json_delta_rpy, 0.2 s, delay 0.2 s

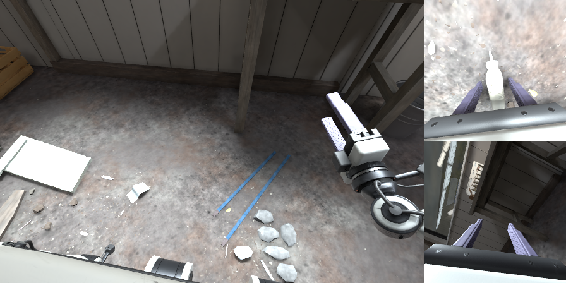R 558 -212 627, 97 23 0, 7 -27 -96, 75. L 90 385 22, -26 -3 -96, 12 -99 0, 75. Base. Head 10 52. Camera 144 13 977, 61 11 -79, 17 -99 0

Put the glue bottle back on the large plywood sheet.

{"left": {"position": {"x": -0.1, "y": -0.1, "z": 0.1}, "grip": 0.27}}
